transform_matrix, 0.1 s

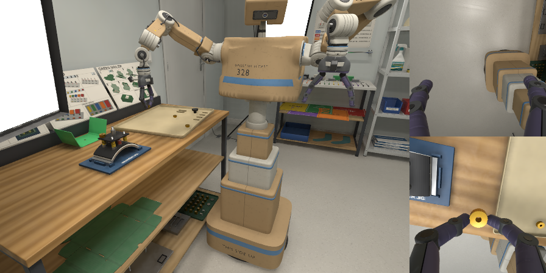R 403 -451 194, 0 1 -100, -99 -15 0, 21, tips 0 -18 146, 0 19 146. L 389 332 284, 0 0 -100, 0 -100 0, 126, tips 0 75 146, 0 -74 147. Base. Camera 1294 307 485, -83 -41 -38, -44 90 -2
right matrix: 0.153 -0.988 0.000 0.403 -0.988 -0.153 0.005 -0.451 -0.005 -0.001 -1.000 0.194; gripper: 0.021; thumb: 0.000 -0.018 0.146; index: 0.000 0.019 0.146
left matrix: 1.000 0.001 -0.003 0.389 0.001 -1.000 -0.001 0.332 -0.003 0.001 -1.000 0.284; gripper: 0.126; thumb: 0.000 0.075 0.146; index: 0.000 -0.074 0.147
base: 0.000 0.000 0.000

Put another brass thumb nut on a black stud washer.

right matrix: 0.153 -0.988 0.001 0.401 -0.988 -0.153 0.005 -0.451 -0.005 -0.001 -1.000 0.194; gripper: 0.006; thumb: 0.000 -0.012 0.145; index: 0.000 0.011 0.144
left matrix: 1.000 0.001 -0.002 0.389 0.001 -1.000 -0.001 0.332 -0.002 0.001 -1.000 0.285
base: 0.027 0.000 0.000
